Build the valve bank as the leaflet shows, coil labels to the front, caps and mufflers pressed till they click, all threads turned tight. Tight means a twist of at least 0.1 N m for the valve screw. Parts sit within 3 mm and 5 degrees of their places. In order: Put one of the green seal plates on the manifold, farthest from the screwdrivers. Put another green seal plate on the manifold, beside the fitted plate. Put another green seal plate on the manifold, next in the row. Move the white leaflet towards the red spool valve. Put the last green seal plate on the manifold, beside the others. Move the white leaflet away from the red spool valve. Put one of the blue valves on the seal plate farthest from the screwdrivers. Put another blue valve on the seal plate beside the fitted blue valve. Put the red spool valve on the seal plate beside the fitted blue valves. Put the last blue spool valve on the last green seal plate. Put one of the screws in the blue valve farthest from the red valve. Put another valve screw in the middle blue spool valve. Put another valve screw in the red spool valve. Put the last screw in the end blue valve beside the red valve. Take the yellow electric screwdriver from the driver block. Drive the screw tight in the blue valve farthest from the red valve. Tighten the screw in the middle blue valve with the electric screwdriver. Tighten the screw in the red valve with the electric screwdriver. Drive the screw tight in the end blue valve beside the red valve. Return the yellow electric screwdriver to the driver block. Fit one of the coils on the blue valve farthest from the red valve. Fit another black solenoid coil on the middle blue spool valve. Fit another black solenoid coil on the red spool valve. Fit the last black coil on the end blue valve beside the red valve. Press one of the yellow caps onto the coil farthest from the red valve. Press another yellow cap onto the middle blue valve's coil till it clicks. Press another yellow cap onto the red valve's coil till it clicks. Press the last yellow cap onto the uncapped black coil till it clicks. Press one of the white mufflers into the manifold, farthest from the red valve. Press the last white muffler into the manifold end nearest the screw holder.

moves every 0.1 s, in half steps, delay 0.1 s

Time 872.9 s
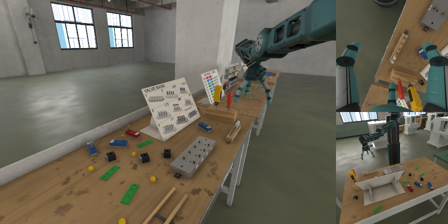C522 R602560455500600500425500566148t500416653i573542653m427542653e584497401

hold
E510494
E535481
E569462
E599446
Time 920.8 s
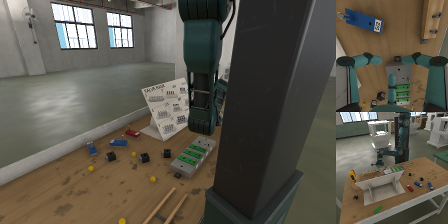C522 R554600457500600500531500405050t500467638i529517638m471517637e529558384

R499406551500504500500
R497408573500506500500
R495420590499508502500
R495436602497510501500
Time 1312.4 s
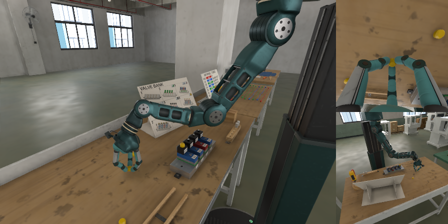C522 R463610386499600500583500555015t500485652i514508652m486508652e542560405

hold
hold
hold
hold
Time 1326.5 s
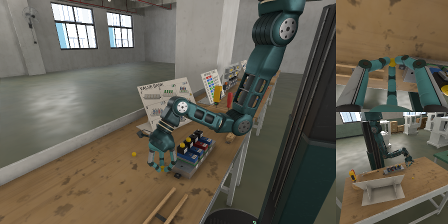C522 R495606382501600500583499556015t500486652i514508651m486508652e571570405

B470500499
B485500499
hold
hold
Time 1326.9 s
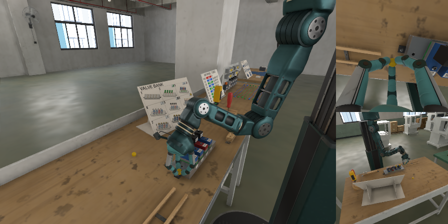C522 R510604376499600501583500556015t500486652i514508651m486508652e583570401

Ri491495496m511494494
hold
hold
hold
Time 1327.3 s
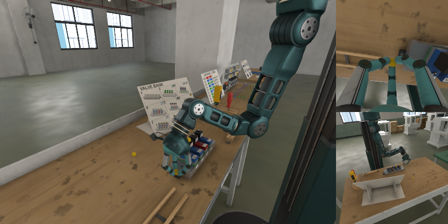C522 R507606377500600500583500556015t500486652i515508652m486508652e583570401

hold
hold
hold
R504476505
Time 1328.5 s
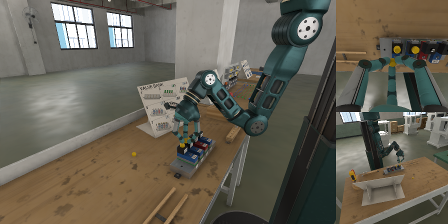C522 R518584401499600500591501541015t500486652i515509652m486508652e584570406

R546504606503532498500i490495495m511495494
R537520580502526499500
R525532552503516500500
R511530524503508500500
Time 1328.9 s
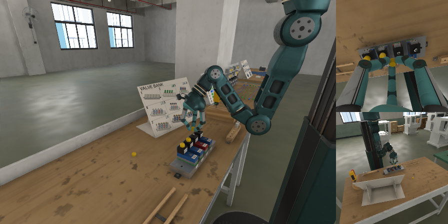C522 R528584422499600501598500521015t500486652i515509652m486508652e591572409

R503522508
R500512500502500499500
R500504500
hold
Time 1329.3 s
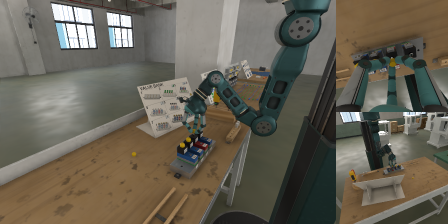C522 R529589425500600502598500517015t500486652i515509652m486508652e596572408

hold
hold
Ri489495495m511495495
Ri489495495m511495495
Ri489495495m511495495
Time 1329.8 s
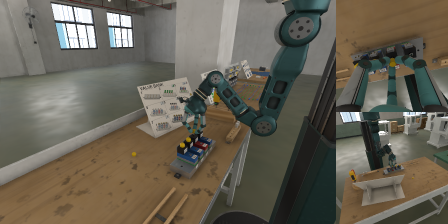C522 R529589425500600502598500517015t500486652i515509652m486508652e596572408

Ri490495495m511495494
Ri490495495m511495494
Ri490495495m511495494
R500502500i490495495m511495494
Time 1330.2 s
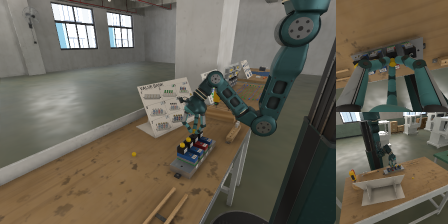C522 R529589425500600502598500517015t500486652i515508652m486508652e596572408

R499504498503500500500i490495495m511495495
R499506498i490495495m511495495
R500508500i490495495m511495495
R500508500t500506497i490495495m511495494
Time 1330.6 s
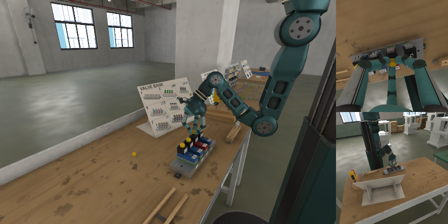C522 R529590425500600503598500517015t500486652i515508652m486508652e596572408

R500508500i490495495m511495494
R500510500i490495495m511495494
R502508499t500507497i490495495m511495495
R500504500i490495495m511496495
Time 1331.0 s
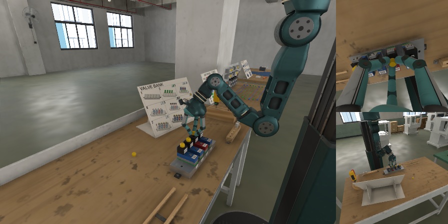C522 R529592425500600503598500517015t500486652i515508652m486508652e597572407

R500502500i490495495m511496495
Ri490495495m511495495
Ri490495495m511495495
Ri490495495m511495495
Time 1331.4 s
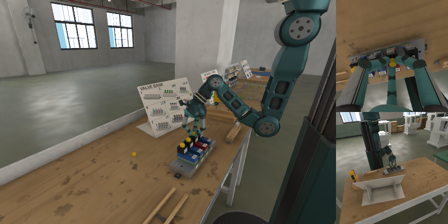C522 R529593425500600503598500517015t500486652i515508652m486508652e598572407

Ri490495495m511495494
Rt500509496i487493493m514494492
R500504500t500516491i478488486m522489485
R500506500t500521488i473485481m527486481
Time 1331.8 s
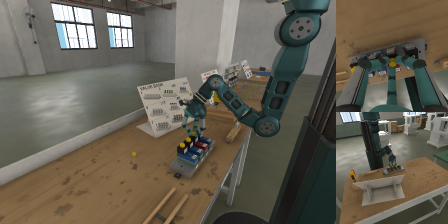C522 R529593425500600503598500517014t500486652i515508652m486508652e598572407

R500508500i473485481m527486481
R500508500m527486481
R500510500t500519489i474486481m527486481
R500512500i474486481m527486481
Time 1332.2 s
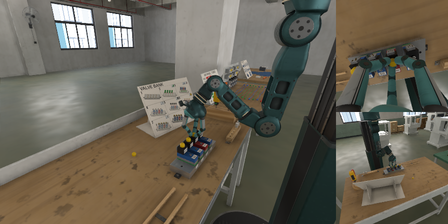C522 R529594425499600503598500517012t500488651i514508651m487508651e599572407

R500514500i474486481m527486481
R500516500i474486482m527486481
R500518500i474486482m527486481
R500522500i474486482m527486481
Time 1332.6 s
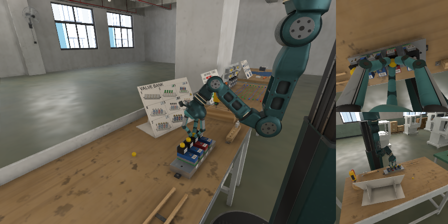C522 R529594425499600504598501517013t500487651i514508651m487508651e599572407

R500526500t500520488m526485482
R501528502
hold
hold
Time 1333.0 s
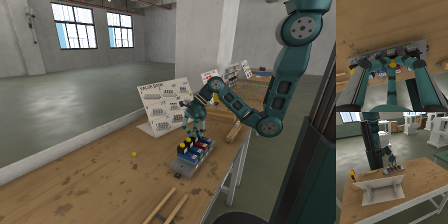C522 R529594425498600503598502517013t500488651i514508651m487508650e599572407

Rt500510495i486492493m514492493
R501524502t500500501i499500500m501500500
R500522500t500499500i501500500m499500500
R500520500t500498500i501501500m499501500
R501516502499500496500t500497500i501501500m499501500
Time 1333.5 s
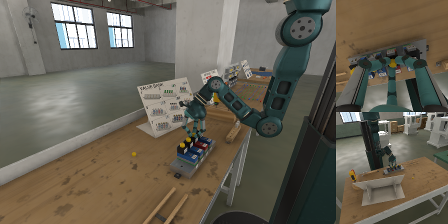C522 R529594425498600503598501517015t500487651i515509651m485508650e599572407

R501506502t500497501i502501501m498501501
R500488500t500496501i502501501
R493468501i502501501m498501501
R456458496t500497501
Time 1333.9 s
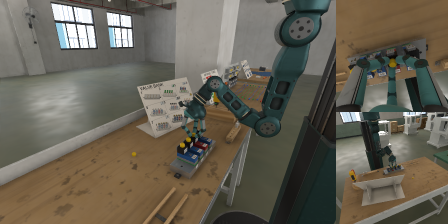C522 R529594425500600503598500517019t500484651i517510651m484509650e598572407

R415464492499500498500t500497501m499501501
R391482490499502498500t500497501i501501501
R384496491499504498500t500497501m499501501
R387506491497504500500
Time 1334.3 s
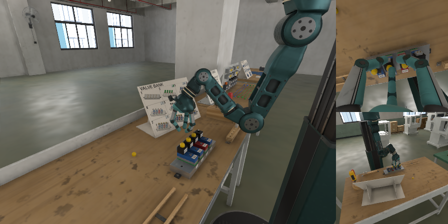C522 R514587424501600502599499517024t500480652i518510652m482510651e581569412

R387512491498504501500
R389520490498506501500
R389528490498508501500
R393538492498508501500
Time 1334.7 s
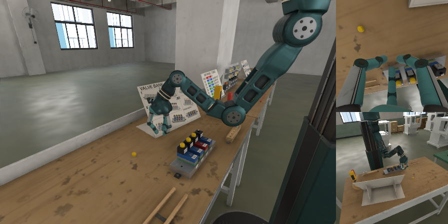C522 R489589422502600501599498513026t500479652i518511652m482510652e563562413

R395546492500506503500
R407560494500506503500
R422570494500506503500
R449570496500504503500
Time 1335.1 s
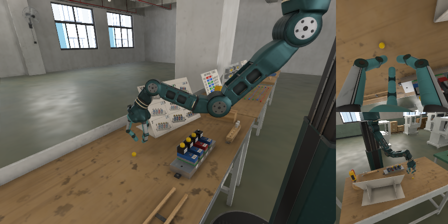C522 R467599420503600500600497508026t500478652i518511652m482510652e547552413

R474560500
R491544502
R500528503500502503500
R501514502
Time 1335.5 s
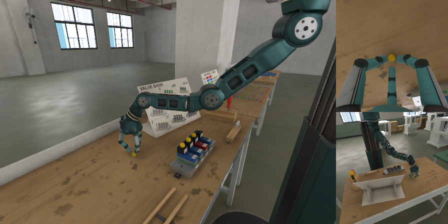C522 R460611419503600500600497507026t500478652i518511652m482510652e541546413

hold
hold
hold
hold
R502504499502500503500t500496500i503502500m496502501
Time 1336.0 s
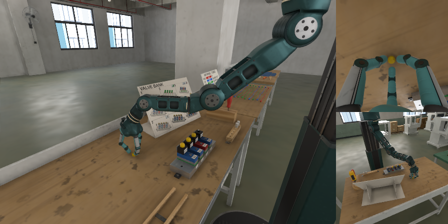C522 R460613419502600499600498506026t500478652i518511652m482510652e541546413

R502510499502498506500
R502514499
R501514502
R500510500
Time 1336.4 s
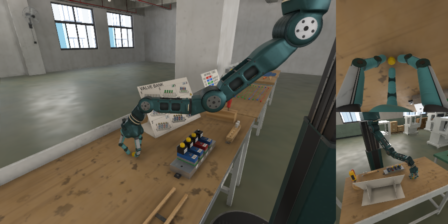C522 R460615419500600500600500507033t500475652i521512652m479512653e543548413

R500506500
R500504500
hold
R500502500
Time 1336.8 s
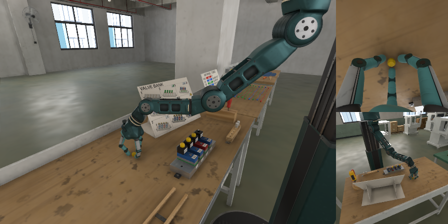C522 R460616419500600500600500507033t500475652i521512652m479512652e543548413

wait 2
Rt500505500i496498500m504498500
hold
Rt500505500i496498500m504497500
Rt500505500i496498500m504498500
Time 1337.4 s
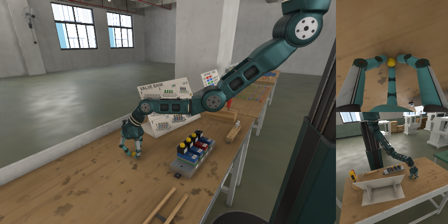C522 R460616419500600500600500507027t500478652i519511652m481511652e543548413

Rt500505500i496498500m504498500
Rt500505500i496498500m504498500
Rt500505500i496498500m504498500
Rt500501499i499499499m501499499
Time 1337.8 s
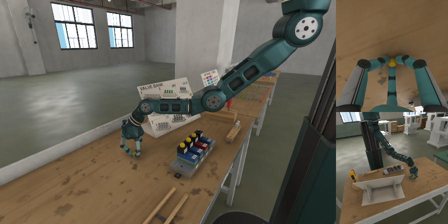C522 R460616419500600500600500507018t500484653i515509653m484509653e543548413

Rt500504498i495497497m506497497
Rt500507496i491495495m510494495
Rt500509496i489494494m511494494
Rt500508496
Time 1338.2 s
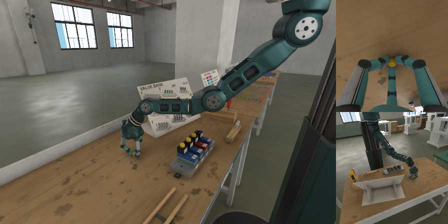C522 R460616419500600500600500507016t500485652i514508652m485508652e543548413

hold
hold
R501480502
R506456501
R522430506
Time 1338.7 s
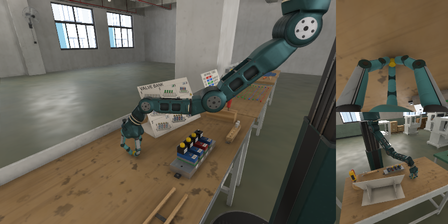C522 R460614419499600500600500507015t500486652i514508652m486508652e543548413

R546416510502498499500
R568418516502496499500
R583430519
R594444521500496497500
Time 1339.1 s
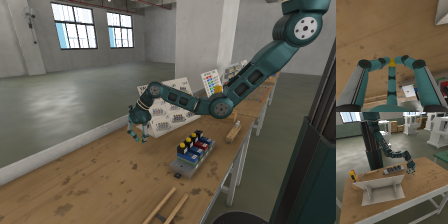C522 R471597422499600501600501509015t500486652i514508652m486508652e551555413

R598454522
R604464523500498497500
R605470525502498499500
R607476524
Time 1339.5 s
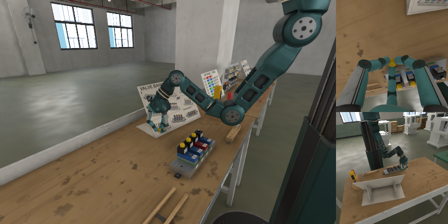C522 R493587426499600502599501510015t500486652i514508652m486508652e564563414

R607480524500500497500
R610486524500502497500
R610492524500504497500
R610500524500506497500
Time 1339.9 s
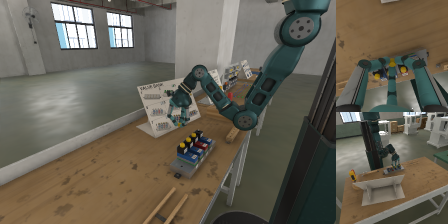C522 R516583432498600502600502510015t500486652i514508652m486508652e579569414

R604508523502508499500
R580520519502508499500
R550528512500506497500
R522526506
